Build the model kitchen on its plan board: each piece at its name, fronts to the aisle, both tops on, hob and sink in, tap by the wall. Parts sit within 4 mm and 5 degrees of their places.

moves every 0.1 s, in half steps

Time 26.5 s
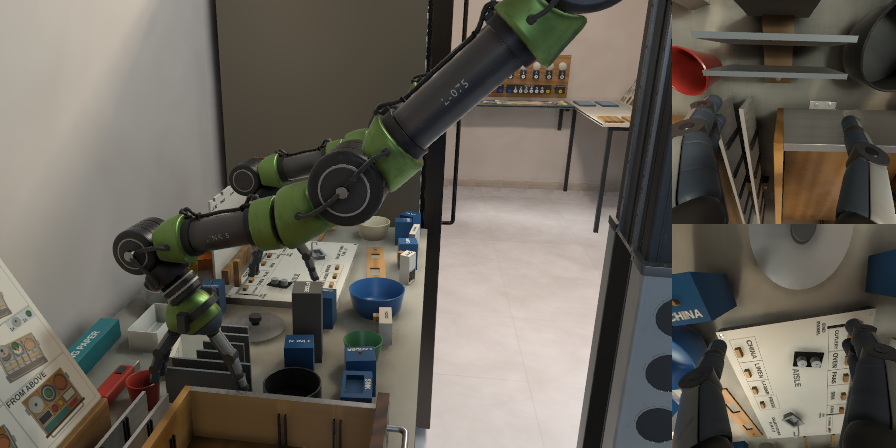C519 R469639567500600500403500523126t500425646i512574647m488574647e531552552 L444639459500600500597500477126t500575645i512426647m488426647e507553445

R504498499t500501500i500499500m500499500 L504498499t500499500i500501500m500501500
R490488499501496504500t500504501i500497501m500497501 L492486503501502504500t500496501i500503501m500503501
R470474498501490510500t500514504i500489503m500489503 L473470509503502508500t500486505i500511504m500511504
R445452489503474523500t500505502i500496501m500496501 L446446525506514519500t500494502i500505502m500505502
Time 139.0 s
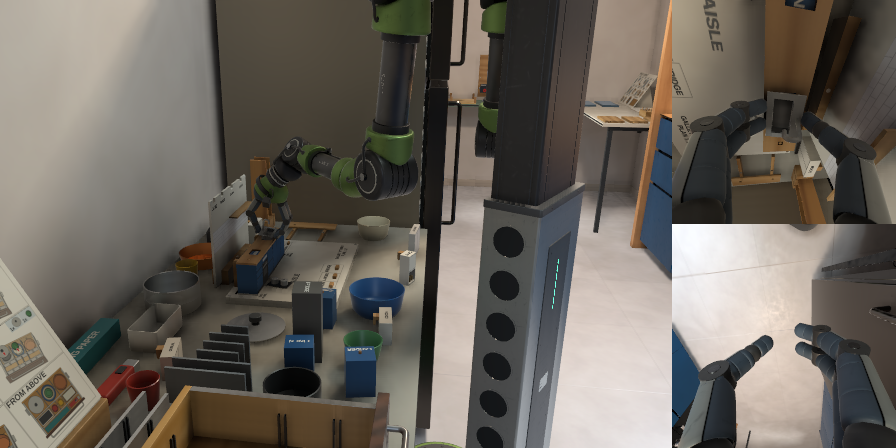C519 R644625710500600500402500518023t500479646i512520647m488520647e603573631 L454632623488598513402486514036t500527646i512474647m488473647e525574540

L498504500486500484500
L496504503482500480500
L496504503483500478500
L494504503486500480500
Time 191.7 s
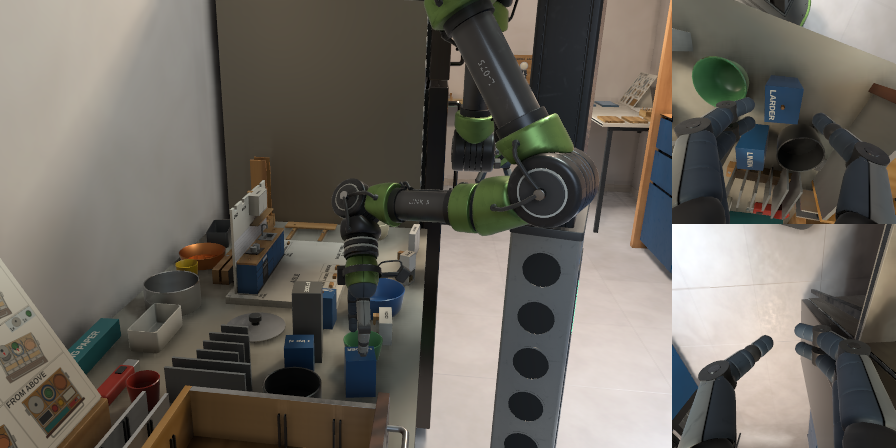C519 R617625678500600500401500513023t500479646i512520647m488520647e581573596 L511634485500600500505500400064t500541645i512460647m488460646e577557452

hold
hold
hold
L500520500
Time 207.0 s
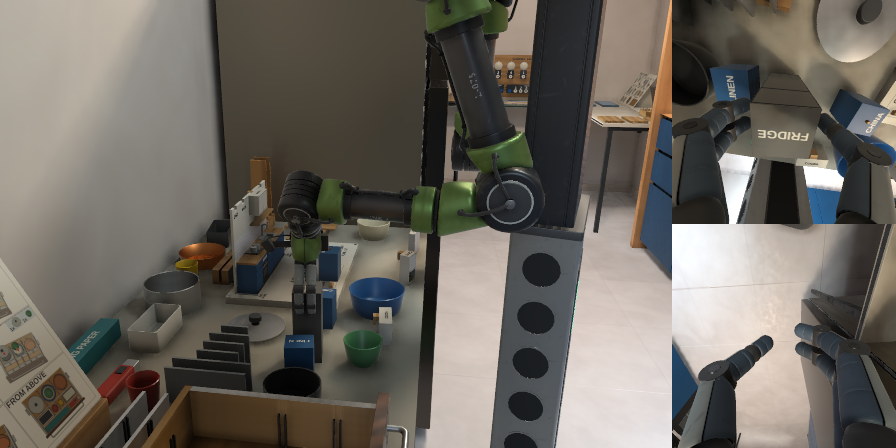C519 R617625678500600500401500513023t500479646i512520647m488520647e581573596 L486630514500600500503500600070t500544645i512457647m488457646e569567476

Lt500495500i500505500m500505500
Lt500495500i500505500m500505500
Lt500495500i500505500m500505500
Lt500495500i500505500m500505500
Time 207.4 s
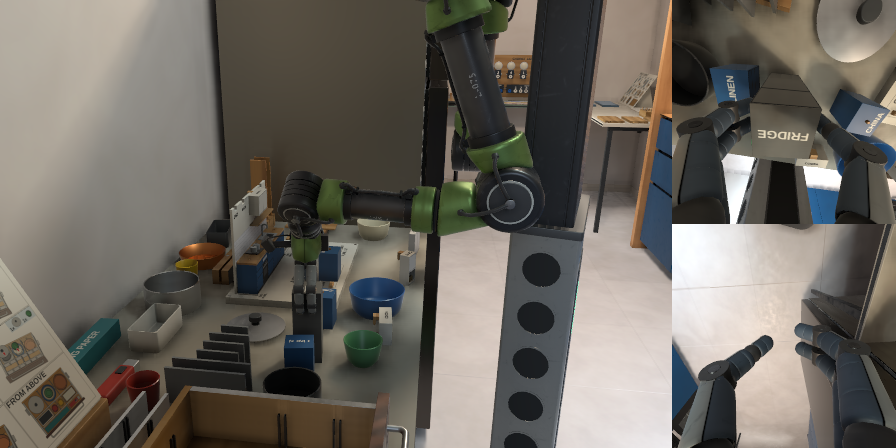C519 R617625678500600500401500513023t500479646i512520647m488520647e581573596 L486630514500600500503500600058t500538646i512463647m488463646e569567476

Lt500495500i500505500m500505500
Lt500495500i500505500m500505500
Li500503500m500503500
Lt500488497i500509498m500509498
Lt500480494i500516496m500515497
Lt500478493i500518496m500517496
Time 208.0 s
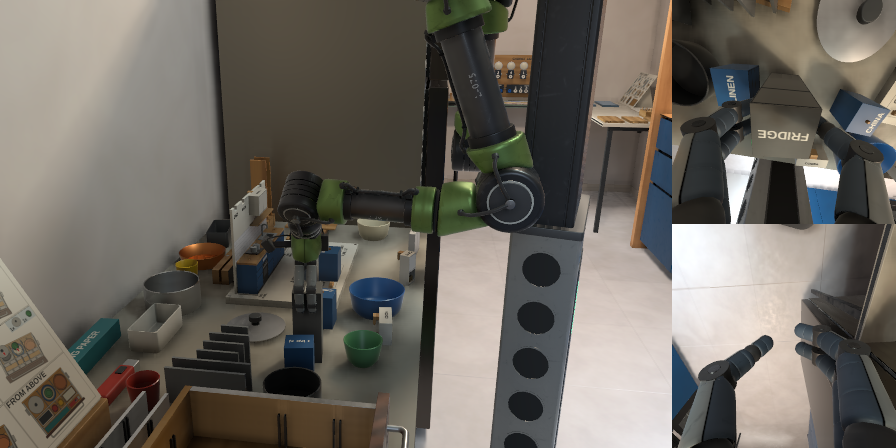C519 R617625678500600500401500513023t500479646i512520647m488520647e581573596 L486630514500600500503500600050t500533645i512466647m488466646e569567476

L500498498t500478494i500519496m500518496
L500488498m500519496
L500480498
L500470498
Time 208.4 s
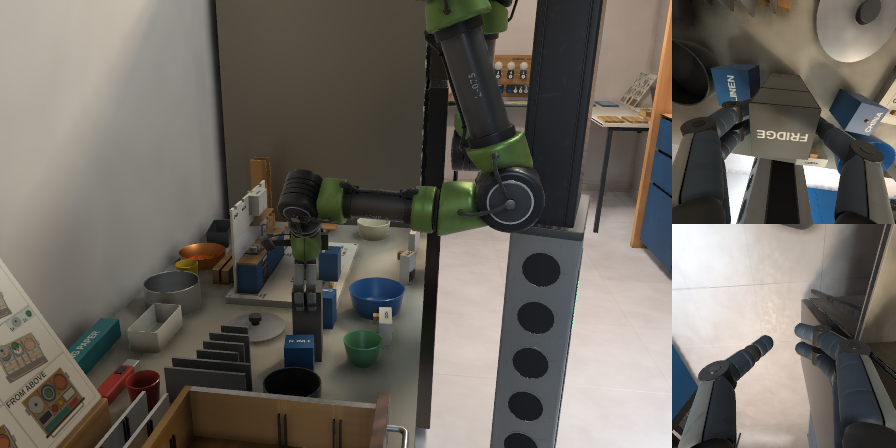C519 R617625678500600500401500513023t500479646i512520647m488520647e581573596 L486629514500600500502500600050t500533645i512466647m488466646e569567476

L500468498
L500472498
L500482498
hold
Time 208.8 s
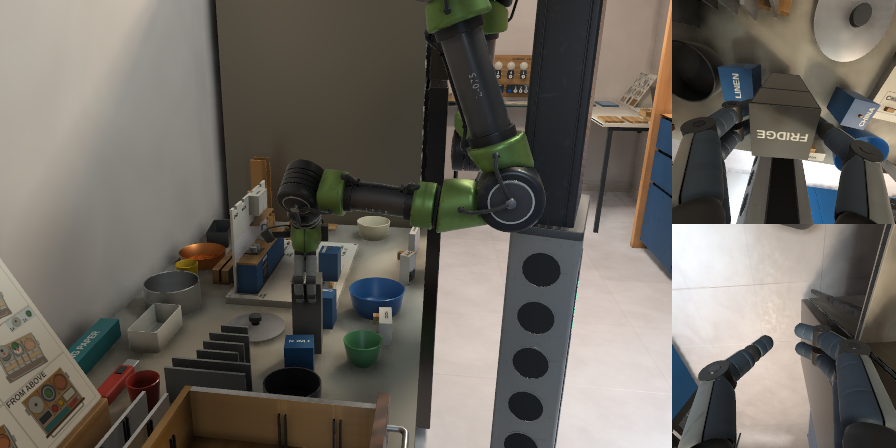C519 R617625678500600500401500513023t500479646i512520647m488520647e581573596 L486625514500600500503500600050t500533645i512466647m488466646e569566476

hold
hold
L500470498
L501442504
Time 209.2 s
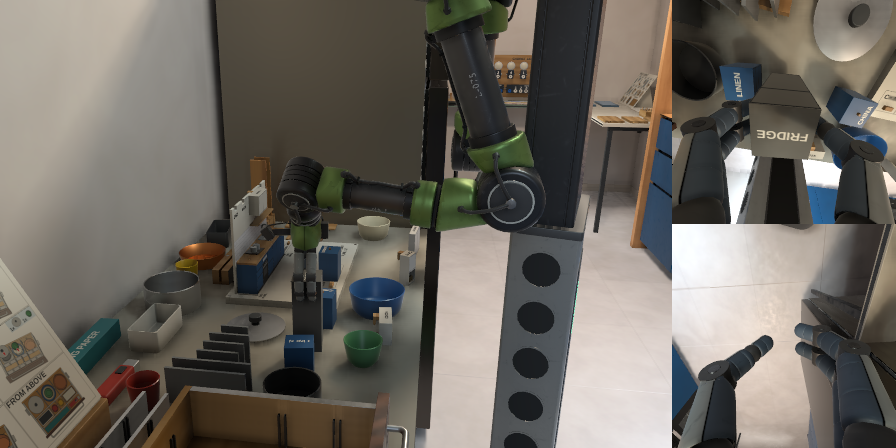C519 R617625678500600500401500513023t500479646i512520647m488520647e581573596 L486623514500600500502500600050t500533645i512466647m488466646e569566476

L503410527500502500500
L507396557
L512410596500504500500
L515434629500504498500
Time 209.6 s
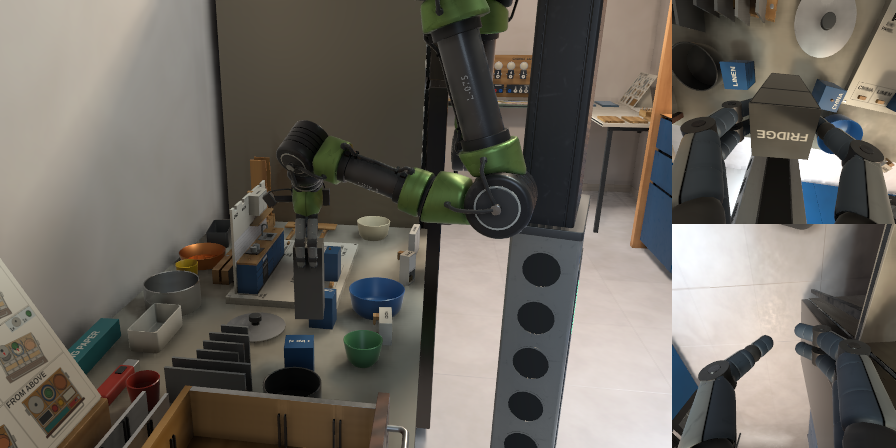C519 R617625678500600500401500513023t500479646i512520647m488520647e581573596 L487608524500600499504501600050t500533645i512466647m488466646e565568472

L517456649500506498500
L520468660502506498500
L521472666502506500500
L521474666502506500500
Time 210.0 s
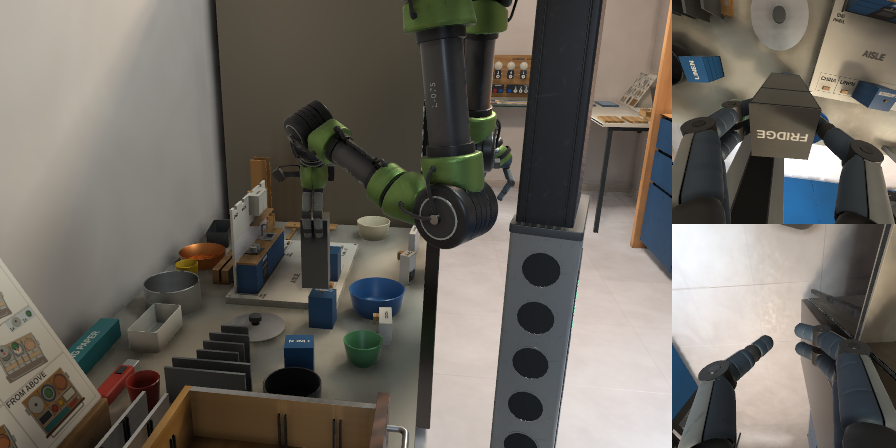C519 R617625678500600500401500512023t500479646i512520647m488520647e581573596 L489603549500600499507501600050t500533645i512466647m488466646e547572471

L521474666502506500500
L521474666502506500500
L521474666502506500500
L521474666502506500500
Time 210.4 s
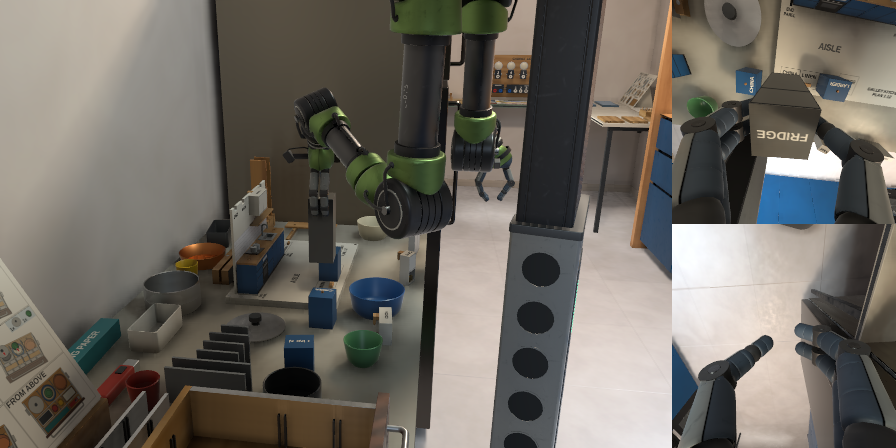C519 R617625678500600500401500513023t500479646i512520647m488520647e581573596 L492600576500600499510501599050t500533645i512466647m488466646e532574486

L519472664502506500500
L519472664502506500500
L519472662502506500500
L520478658502506500500
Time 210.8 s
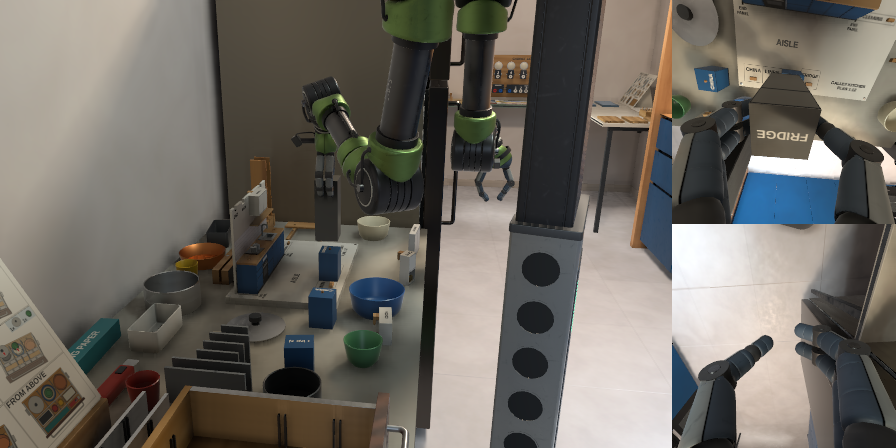C519 R617625678500600500401500512023t500479646i512520647m488520647e581573596 L495596602500600499514501599050t500533645i512466647m488466646e524571507

L517512633502506500500
L513548603
L508578560
L503590525
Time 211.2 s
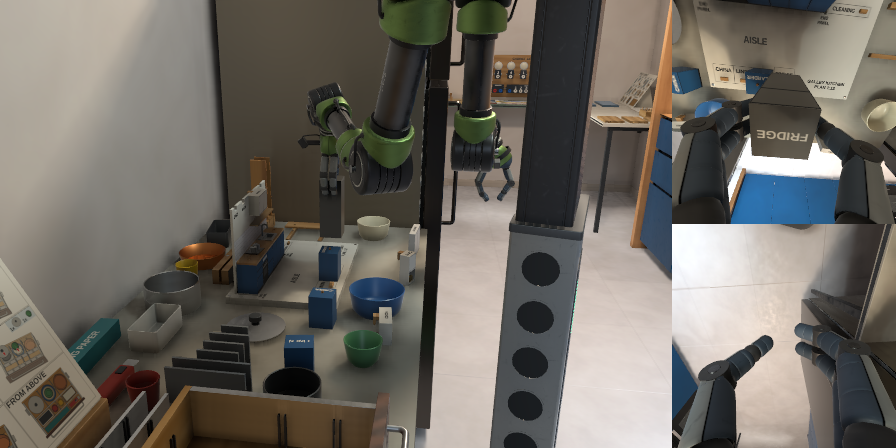C519 R617625678500600500401500513023t500479646i512520647m488520647e581573596 L497603619500600499516501599050t500533645i512466647m488466646e521566521

L500592502
L499588490
L497576490
L499562490
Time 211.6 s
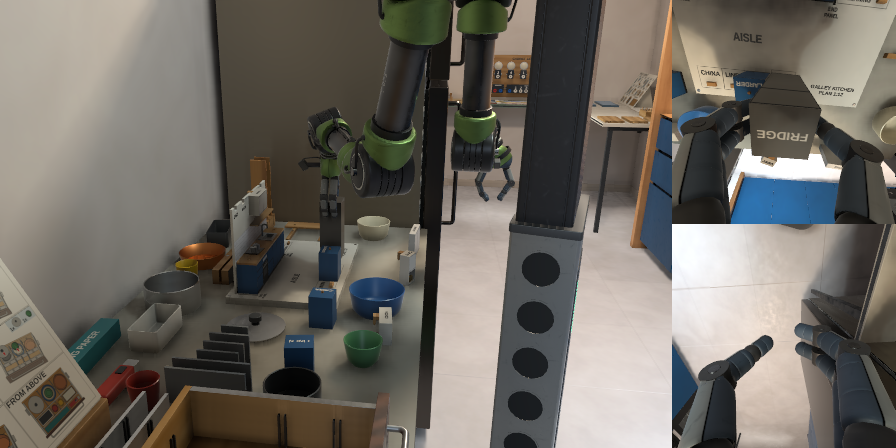C519 R617625678500600500401500513023t500479646i512520647m488520647e581574596 L497617618500600499516501599050t500533645i512466647m488466646e522567519

L499542494
L501524494
hold
hold
